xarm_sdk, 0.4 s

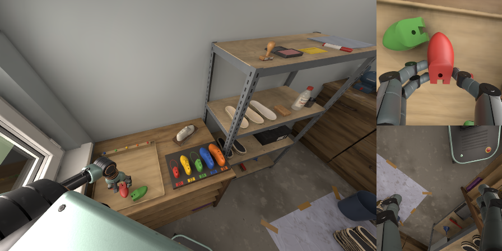R 181 -279 938, 1 -10 -99, 15 98 -10, 126, tips 0 -75 146, 12 74 147, -12 74 147. L 264 481 888, 0 0 -100, -67 74 0, 34, tips 0 28 145, 12 -26 147, -12 -22 146. Base. Camera 125 30 1680, 65 24 -72, 35 -94 0
right.set_servo_cartesian([180.9, -279.4, 937.5, -174.4, 1.4, 171.5])
right.set_gripper_position(850)
right.move_thumb(0.0, -74.9, 145.6)
right.move_index(11.5, 73.7, 146.7)
right.move_middle(-11.5, 73.7, 146.7)
left.set_servo_cartesian([263.5, 481.3, 888.5, -179.9, 0.0, -137.8])
left.set_gripper_position(231)
left.move_thumb(0.0, 27.6, 145.1)
left.move_index(11.5, -25.9, 146.7)
left.move_middle(-11.5, -21.6, 146.2)
base.move(0.0, 0.0, 0.0)

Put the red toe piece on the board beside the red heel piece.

right.set_servo_cartesian([181.1, -279.7, 937.4, -174.5, 1.4, 171.5])
right.move_index(11.5, 73.6, 146.8)
right.move_middle(-11.5, 73.6, 146.8)
left.set_servo_cartesian([307.8, 436.7, 905.1, -180.0, -0.2, -104.3])
left.set_gripper_position(132)
left.move_thumb(0.0, 11.7, 140.7)
left.move_index(11.5, -12.8, 143.1)
left.move_middle(-11.5, -9.0, 142.7)
base.move(0.1, -0.1, 0.0)
